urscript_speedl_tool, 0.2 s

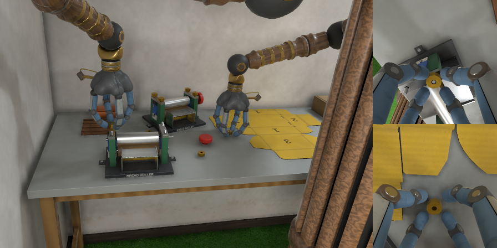R 218 575 1221, 0 100 0, -52 0 -86, 41, tips 0 -31 179, 30 0 179, 0 30 179, -30 0 179. L -216 452 978, 0 100 0, -51 0 86, 34, tips 0 26 178, 27 0 179, 0 -27 178, -26 -1 179. Base. Camera 594, 3 41 91, 100 -6 0

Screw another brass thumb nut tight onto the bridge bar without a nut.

speedl(in_tool([0.000, 0.000, 0.000, 0.00, 0.00, 0.00]), a=5) # right
rq_move(209) # right
set_thumb([0.000, 0.021, -0.003]) # right
set_index([-0.023, 0.000, -0.004]) # right
set_middle([0.000, -0.019, -0.002]) # right
set_ring([0.022, -0.002, -0.003]) # right
speedl(in_tool([0.002, 0.003, 0.000, 0.00, 0.00, 0.00]), a=5) # left
rq_move(211) # left
set_thumb([0.000, 0.000, 0.000]) # left
set_index([0.000, 0.000, 0.000]) # left
set_middle([0.000, 0.000, 0.000]) # left
set_ring([0.000, 0.000, 0.000]) # left
set_base([0.000, 0.000, 0.00])
